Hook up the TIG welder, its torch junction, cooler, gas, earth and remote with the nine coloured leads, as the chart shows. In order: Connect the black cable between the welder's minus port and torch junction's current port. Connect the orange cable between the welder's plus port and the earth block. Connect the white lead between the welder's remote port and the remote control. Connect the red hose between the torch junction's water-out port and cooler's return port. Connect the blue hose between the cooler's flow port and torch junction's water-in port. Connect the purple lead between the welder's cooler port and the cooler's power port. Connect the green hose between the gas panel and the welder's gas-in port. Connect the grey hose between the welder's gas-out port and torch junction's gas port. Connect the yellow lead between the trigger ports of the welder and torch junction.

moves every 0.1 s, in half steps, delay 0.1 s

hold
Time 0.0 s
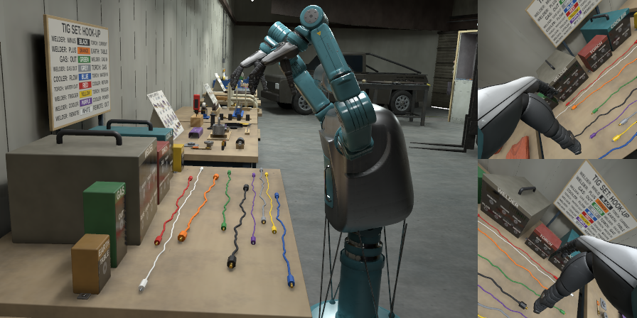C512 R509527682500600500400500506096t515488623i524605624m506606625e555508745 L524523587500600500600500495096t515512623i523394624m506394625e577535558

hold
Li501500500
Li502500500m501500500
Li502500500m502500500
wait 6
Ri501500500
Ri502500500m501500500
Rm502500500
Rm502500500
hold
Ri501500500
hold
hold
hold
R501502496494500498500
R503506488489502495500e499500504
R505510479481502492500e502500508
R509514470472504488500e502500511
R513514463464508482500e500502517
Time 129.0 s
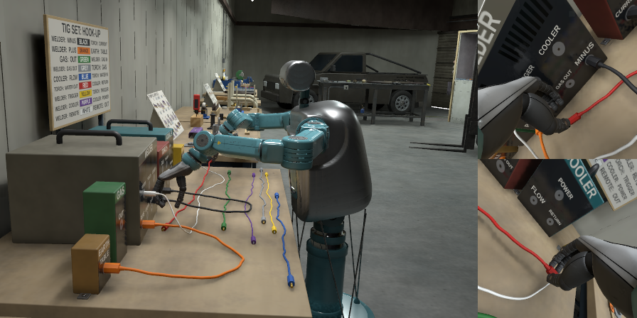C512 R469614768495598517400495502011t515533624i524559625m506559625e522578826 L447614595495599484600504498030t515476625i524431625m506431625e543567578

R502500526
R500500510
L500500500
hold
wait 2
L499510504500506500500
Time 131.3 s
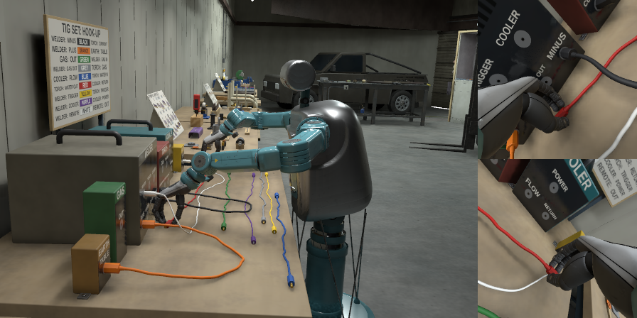C512 R470614772495598517400495502011t515533624i524559625m506559625e527577830 L446629600493599484599504484021t514472625i524437625m506436625e540569579

Ri498490496 Lt501494499i500505500m500504500
Lm500504500
Lt501498499i500500499m500502500
Lt501491498i499504499m500502499
Lt502483495i498508497m500505497
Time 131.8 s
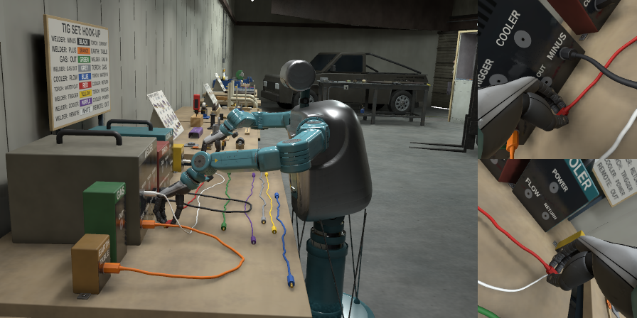C512 R470614772495598517400495502010t515533624i524558625m506558625e527577830 L446629600493599484599505484013t515469625i524441626m506440625e540569579

Lt503478492i498511496m500508496
L501500498
L503486499t502480493m499509496
R500498500 L504468501
R506492499 L520450502
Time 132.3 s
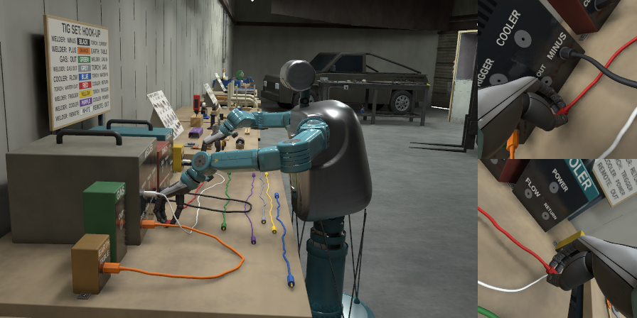C512 R469614772495598517400495502010t515533624i524558625m506558625e527577830 L446629600493599484599504484011t515466624i525441625m507440625e541569579

R511484498 L538440502
R516478499 L556438500
R518476498 L567440498
R518476498 L575446496
R518476498 L581452495501498498500
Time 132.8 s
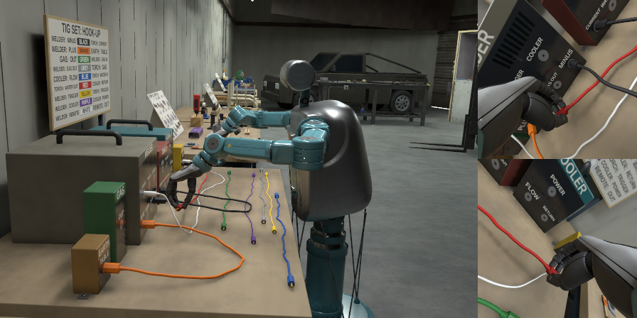C512 R472610772495598517400495502010t515533624i524558625m506558625e527575831 L457614600492598484599505484011t514466624i525441625m506440625e552566576

R517480500499500497500 L588464495499494497500
R514484500501502496500 L595474495501492496500e582506498
R513486502501502496500 L598484495501490496500e587508504
R514486500499500494500 L599486493501490496500e591510509
R514476500 L597476494499490494500e586510513
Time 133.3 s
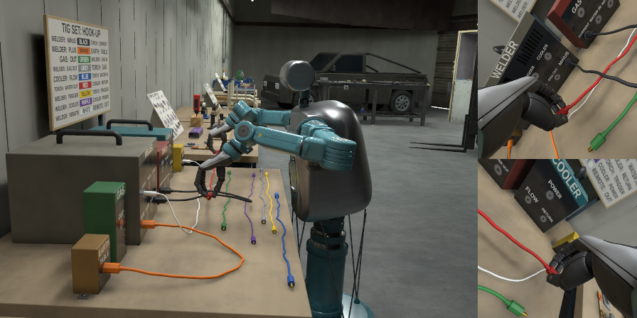C512 R477605772497599517400497503010t515533624i524558625m506558625e527573831 L481605599495599484599504489011t515466624i525441625m506440625e574567574

R513460499499502497500 L589460498502492494500
R506432495 L559432502501494496500
R501406491499500497500e480436486 L529406508
R499396487501494498500e489412488 L508394520499504497500
R496398485501490498500e499408487 L497398532501510498500
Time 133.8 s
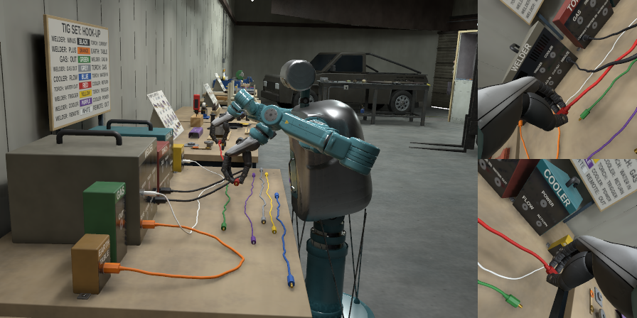C512 R479590771500599516400500504010t515533624i524558625m506558625e524564829 L500591599498599483600501496011t515466624i525441625m506440625e586568577

R495420479500480500500e502436489 L488420557501522498500
R494450477500468500500 L480448579501532498500
R490478479500462500500 L473474588501538498500
R492492480498462499500 L473490588501538498500
R493498478498462499500 L475496590500538500500
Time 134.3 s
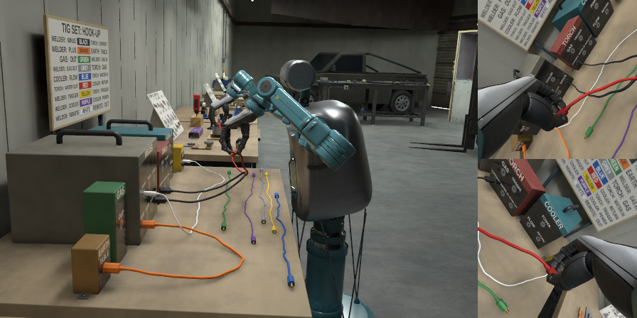C512 R478573766497599517402500482010t515533624i524558625m506558625e524551827 L496573615496599484596500474011t515466624i525441625m506440625e567563574

R493498478499462502500 L475498590500540500500
R492500480499462502500 L473498588502540501500
R492498480500462500500 L474498587503538499500
R493498478498460499500 L474498587503538499500
R493498478498462499500 L476500588500540500500
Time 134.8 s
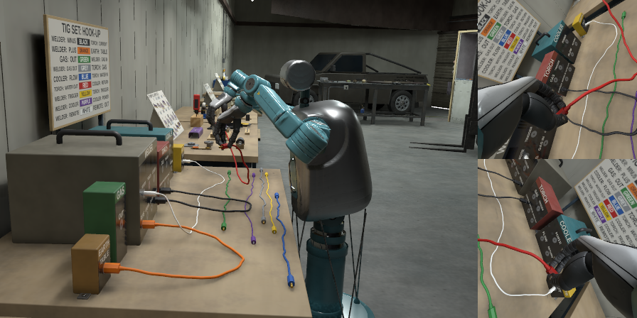C512 R476572760492599514414500449010t515533624i524558625m506558625e524554828 L489572639491599487581500442011t515466624i525441625m506440625e547559577

R492498480500462500500 L476498588500540500500e425488531
R492500480500462500500 L474498587502538501500e427486540
R492500480497462501500 L474498587502538501500e429488543
R492498480497462501500 L474498587502540501500e430490549
R492498480500462500500 L474498587500540500500
